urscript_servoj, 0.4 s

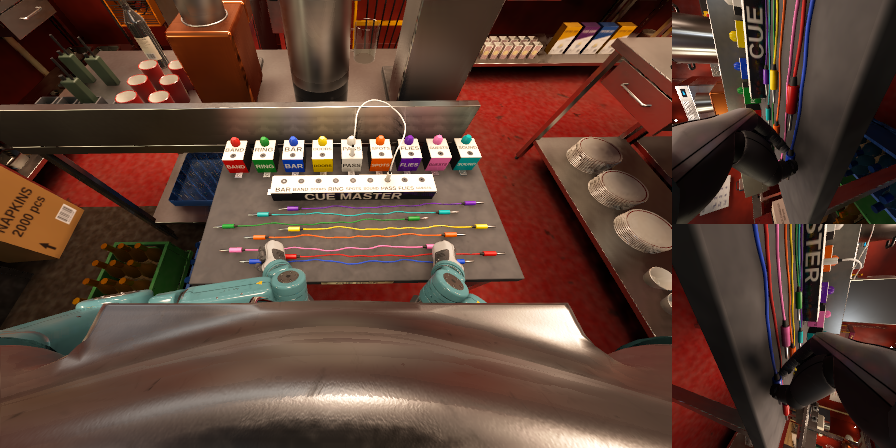R joints -16 34 -35 118 -41 -81 32, 291 -330 13, 5 -71 -71, 100 6 0, 2, tips 15 36 123, 16 60 124, 7 45 63. L joints 20 28 -81 110 -28 -112 54, 292 213 12, 3 71 -71, -100 4 0, 1, tips 15 -36 123, 16 -60 124, 7 -45 63. Torso joints 454. Base. Head 0 62. Camera 92 0 612, 47 0 -88, 0 -100 0
servoj([-0.2727, 0.5871, -0.6171, 2.0674, -0.7216, -1.4112, 0.5672]) # right
rq_move(250) # right
set_thumb([0.015, 0.036, 0.123]) # right
set_index([0.016, 0.060, 0.124]) # right
set_middle([0.007, 0.045, 0.063]) # right
servoj([0.3499, 0.4939, -1.4188, 1.9255, -0.4917, -1.9556, 0.9369]) # left
rq_move(251) # left
set_thumb([0.015, -0.036, 0.123]) # left
set_index([0.016, -0.060, 0.124]) # left
set_middle([0.007, -0.045, 0.063]) # left
set_torso([0.454])
set_base([0.000, 0.000, 0.0000])
set_head([-0.0012, 1.0837])

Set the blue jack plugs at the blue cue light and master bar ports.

servoj([-0.2691, 0.6016, -0.5940, 2.1282, -0.6733, -1.4319, 0.5343]) # right
rq_move(255) # right
set_thumb([0.016, 0.038, 0.122]) # right
set_index([0.016, 0.059, 0.124]) # right
set_middle([0.007, 0.045, 0.065]) # right
servoj([0.3309, 0.5068, -1.3670, 1.9923, -0.5022, -1.9626, 0.8893]) # left
rq_move(255) # left
set_thumb([0.016, -0.042, 0.121]) # left
set_index([0.017, -0.053, 0.122]) # left
set_head([-0.0012, 1.0809])
